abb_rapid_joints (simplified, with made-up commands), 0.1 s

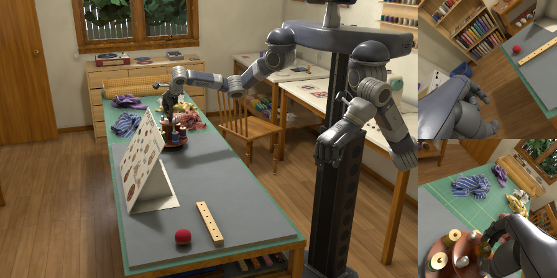R joints 76 56 -62 77 11 -99 78, 399 -623 192, 0 -1 -100, -18 -98 1, 22, tips 15 28 124, 24 66 125, 6 65 125, -10 43 56, -22 42 51. L joints 70 52 -42 108 60 -102 -8, 442 357 316, 0 0 -100, -97 26 0, 19, tips 15 -23 124, 15 -70 125, 7 -43 74, -10 -40 66, -21 -39 60. Torso joints 726. Base. Camera 1310 998 841, -53 -75 -39, -81 58 -2
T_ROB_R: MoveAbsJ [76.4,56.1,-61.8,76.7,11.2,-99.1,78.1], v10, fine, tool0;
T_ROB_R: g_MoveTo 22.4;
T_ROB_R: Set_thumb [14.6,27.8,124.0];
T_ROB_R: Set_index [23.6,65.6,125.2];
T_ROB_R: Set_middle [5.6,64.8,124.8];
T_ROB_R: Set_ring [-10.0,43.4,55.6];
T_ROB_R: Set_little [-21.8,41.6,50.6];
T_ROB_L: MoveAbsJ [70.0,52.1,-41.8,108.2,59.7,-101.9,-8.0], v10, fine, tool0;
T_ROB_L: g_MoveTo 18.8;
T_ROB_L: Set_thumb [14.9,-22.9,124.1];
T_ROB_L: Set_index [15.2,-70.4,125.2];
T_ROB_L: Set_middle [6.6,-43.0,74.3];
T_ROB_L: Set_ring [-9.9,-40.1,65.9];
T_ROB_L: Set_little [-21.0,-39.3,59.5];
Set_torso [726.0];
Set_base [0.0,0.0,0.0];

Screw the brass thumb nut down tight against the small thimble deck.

T_ROB_R: MoveAbsJ [77.2,56.5,-62.9,77.3,12.3,-98.7,77.9], v50, fine, tool0;
T_ROB_R: g_MoveTo 7.2;
T_ROB_R: Set_thumb [15.6,32.8,123.0];
T_ROB_R: Set_index [23.6,61.6,124.2];
T_ROB_R: Set_middle [5.6,61.8,123.8];
T_ROB_R: Set_ring [-10.1,43.7,55.4];
T_ROB_R: Set_little [-21.4,41.6,50.5];
T_ROB_L: MoveAbsJ [70.0,52.0,-41.9,108.2,59.7,-101.9,-8.2], v10, fine, tool0;
T_ROB_L: g_MoveTo 19.0;
T_ROB_L: Set_thumb [15.1,-22.9,123.8];
T_ROB_L: Set_index [15.1,-70.8,125.1];
T_ROB_L: Set_middle [6.5,-43.1,74.6];
T_ROB_L: Set_ring [-10.0,-40.0,65.9];
T_ROB_L: Set_little [-21.3,-39.3,59.3];
Set_base [-0.1,0.0,0.0];
